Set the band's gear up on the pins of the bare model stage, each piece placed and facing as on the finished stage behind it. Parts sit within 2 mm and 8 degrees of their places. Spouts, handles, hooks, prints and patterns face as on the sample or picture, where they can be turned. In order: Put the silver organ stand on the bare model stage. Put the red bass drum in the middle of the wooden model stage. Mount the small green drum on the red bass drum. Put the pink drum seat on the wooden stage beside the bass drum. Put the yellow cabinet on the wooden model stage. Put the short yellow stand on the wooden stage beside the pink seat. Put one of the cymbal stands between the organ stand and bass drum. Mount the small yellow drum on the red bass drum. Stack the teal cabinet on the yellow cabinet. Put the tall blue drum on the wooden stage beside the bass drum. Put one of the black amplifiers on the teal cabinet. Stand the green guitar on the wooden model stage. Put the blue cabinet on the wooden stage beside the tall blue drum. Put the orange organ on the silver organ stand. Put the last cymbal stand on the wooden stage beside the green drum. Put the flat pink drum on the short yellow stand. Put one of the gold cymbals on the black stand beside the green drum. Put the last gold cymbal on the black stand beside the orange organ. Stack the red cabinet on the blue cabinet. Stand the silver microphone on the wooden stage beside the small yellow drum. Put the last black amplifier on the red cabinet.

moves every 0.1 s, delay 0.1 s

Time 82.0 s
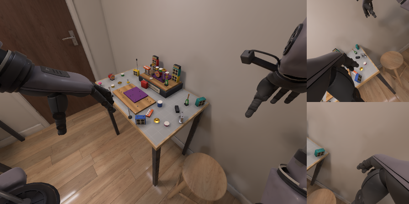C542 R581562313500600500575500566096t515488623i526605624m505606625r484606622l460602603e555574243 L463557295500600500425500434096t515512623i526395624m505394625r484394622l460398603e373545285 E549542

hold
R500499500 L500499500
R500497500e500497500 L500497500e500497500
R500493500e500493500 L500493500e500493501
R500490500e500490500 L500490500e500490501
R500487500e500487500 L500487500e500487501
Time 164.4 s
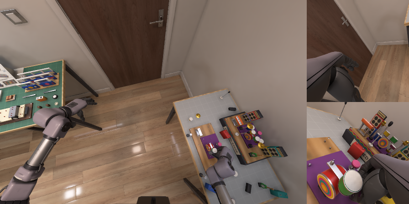C569 R608718239500600500582500557021t514526625i522561625m505564625r488543556l472540550e580632152 L400670299500600500462500408096t515512623i526395624m505394625r484394622l460398603e376623197 E500569

Rt501491499i501509500r500499505l501498506
Rt501496499r500499505l500498505
Rt500501500i500502500r500499505l500499504
Rt500503500r500499504
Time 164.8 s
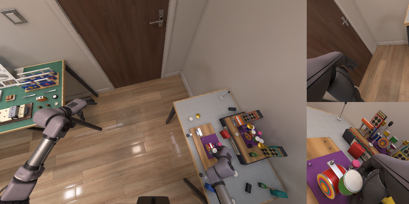C569 R608718239500600500582500557040t515517624i523572625m505572625r488541562l473538557e580632152 L400670299500600500462500408096t515512623i526395624m505394625r484394622l460398603e376623197 E500569

hold
hold
R500484500
R500468500
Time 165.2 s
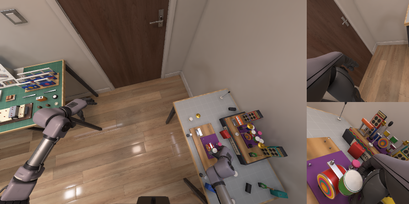C569 R608718239500600500582500557038t515520624i523573626m505573625r489540566l473537559e580633152 L400670299500600500462500408096t515512623i526395624m505394625r484394622l460398603e376623197 E500569

R501458500
R499458501500498500500
R491465505500492500500
R482476511500486500500
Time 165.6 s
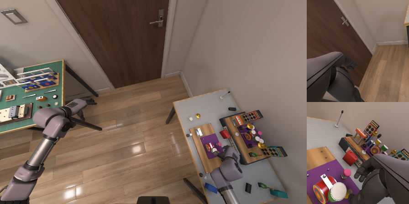C569 R608703239500600501582499557038t515520624i523573626m505573625r489540566l473537559e589624148 L400670299500600500462500408096t515512623i526395624m505394625r484394622l460398603e376623197 E500569

R470488518499478500500
R461495524500470500500
R456501527500466500500l500500501
R456504527500466500500
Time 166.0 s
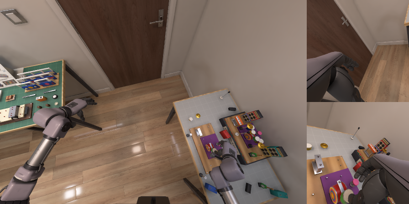C569 R597696246500600500561500579038t515520624i523573626m505573625r489540566l473537559e584626147 L400670299500600500462500408096t515512623i526395624m505394625r484394622l460398603e376623197 E500569

R457505527500467501500
R457506526500467501500
R457506527500466501500
R458506525500468501500
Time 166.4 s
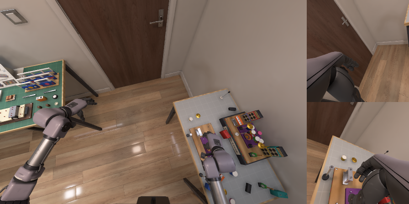C569 R578698257501600500516500599038t515520624i523573626m505573625r489540566l473537560e569637153 L400670299500600500462500408096t515512623i526395624m505394625r484394622l460398603e376623197 E500569

R466504521500473501500
R476503514500481501500
R488502507500490501500
R495501503
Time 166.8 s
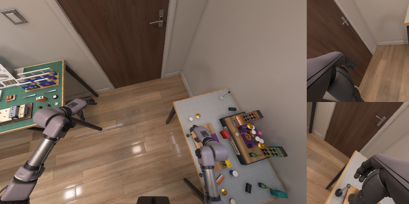C569 R564699266501600500477500597038t515520624i523573626m505573625r489540566l473537560e560644163 L400670299500600500462500408096t515512623i526395624m505394625r484394622l460398603e376623197 E500569

hold
R500500500500500500500
hold
hold
R500518500
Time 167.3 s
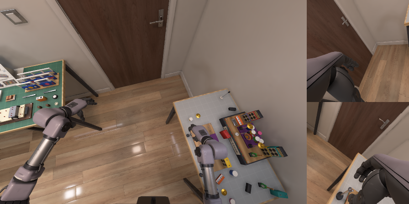C569 R563700267500600500474500597038t515520624i523573626m505573625r489540566l473537560e560645164 L400670299500600500462500408096t515512623i526395624m505394625r484394622l460398603e376623197 E500569

R500536500
R500546499
R500548499t500501501i500498500m500499500
R500537499t500504501i499494500m500495500
